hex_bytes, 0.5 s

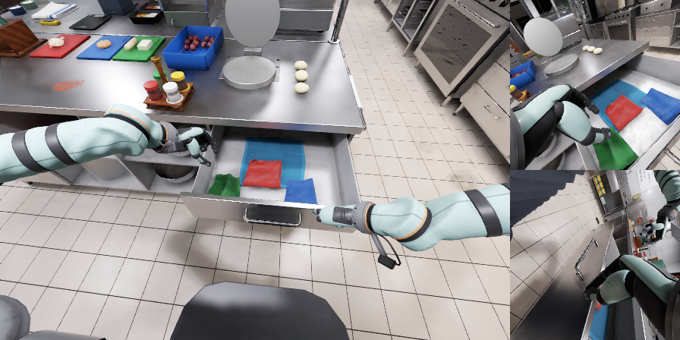R 170 500 194, 2 93 36, -97 -6 22, 0, tips 12 33 105, 14 42 105, 5 37 60. L -120 394 321, 40 91 -12, -28 -1 -96, 18, tips 13 -18 104, 13 -61 105, 6 -36 63. Base. Head 6 46. Camera 1326, -1 82 57, 100 2 0

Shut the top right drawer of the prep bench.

8667ED9B87C76B8800FFF7FD7EA80D80782980A800801807800800800800800800C50800800800800800800800800800800800800800800
